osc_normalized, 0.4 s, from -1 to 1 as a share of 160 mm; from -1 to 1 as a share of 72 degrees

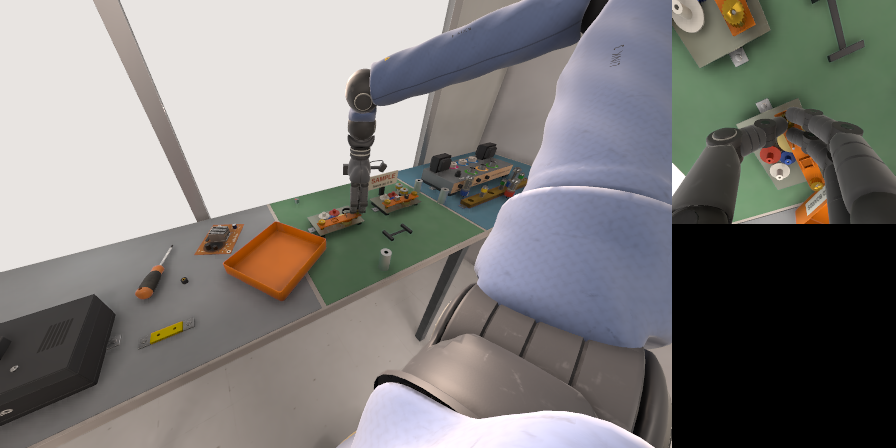R 572 -540 66, 0 -1 -100, -77 64 -1, 0, tips 0 -7 173, 15 11 177, -15 14 177. Base. Head -40 37. Camera 119 -63 487, 61 -51 -60, -65 -76 0

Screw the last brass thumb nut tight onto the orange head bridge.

[-0.012, -0.004, 0.000, -0.002, -0.006, -0.580, 1.00, 0.000, 0.000, 0.000, 0.000, 0.000, 0.000, 0.000, 0.000, 0.000, 0.000, 0.000, 0.000, 0.000, 0.000]
